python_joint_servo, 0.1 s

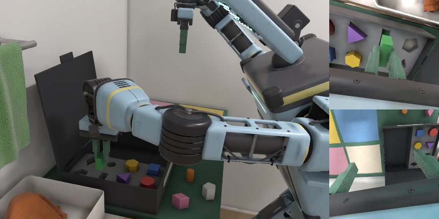R joints 161 32 -90 94 -50 109 -111, 406 -149 443, 0 0 -100, 0 100 0, 110. L joints 122 14 -93 62 95 -90 -51, 623 96 143, 0 0 -100, 99 -16 0, 17. Torso joints 397. Base. Camera 423 823 629, 3 -92 -40, -100 -6 6
right.servo_j([2.808, 0.567, -1.568, 1.645, -0.876, 1.903, -1.941])
right.gripper.move(0.110)
left.servo_j([2.123, 0.246, -1.632, 1.085, 1.651, -1.566, -0.897])
left.gripper.move(0.017)
torso.move(0.397)
base.move(0.000, 0.000, 0.000)

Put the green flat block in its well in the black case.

left.servo_j([2.113, 0.245, -1.633, 1.082, 1.645, -1.558, -0.899])
left.gripper.move(0.009)
